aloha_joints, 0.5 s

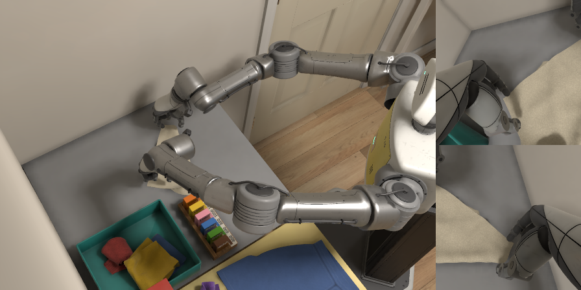R joints 74 20 -57 68 53 -80 47, 783 -1 40, -22 -4 -98, 96 17 -22, 29, tips 13 19 134, 16 83 135, 7 47 80, -11 44 71. L joints 99 48 -113 68 -79 46 -137, 757 198 40, -19 -1 -98, -98 -5 19, 30, tips 13 -19 134, 17 -83 135, 7 -47 80, -11 -44 71. Torso joints 577. Base. Camera 452 919 1504, 9 -52 -85, -96 -26 6
[1.727, 0.839, -1.976, 1.184, -1.386, 0.796, -2.395, 0.29, 0.013, -0.019, 0.134, 0.017, -0.083, 0.135, 0.007, -0.047, 0.080, -0.011, -0.044, 0.071, 1.295, 0.347, -0.996, 1.178, 0.928, -1.405, 0.825, 0.28, 0.013, 0.019, 0.134, 0.016, 0.083, 0.135, 0.007, 0.047, 0.080, -0.011, 0.044, 0.071, 0.577, 0.000, 0.000, 0.000]

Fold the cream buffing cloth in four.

[1.690, 0.817, -1.958, 1.133, -1.344, 0.826, -2.453, 0.29, 0.013, -0.019, 0.134, 0.016, -0.083, 0.135, 0.007, -0.047, 0.080, -0.011, -0.044, 0.072, 1.284, 0.334, -1.001, 1.153, 0.926, -1.390, 0.814, 0.28, 0.013, 0.019, 0.134, 0.016, 0.083, 0.135, 0.007, 0.047, 0.080, -0.011, 0.044, 0.071, 0.578, 0.000, 0.000, 0.000]
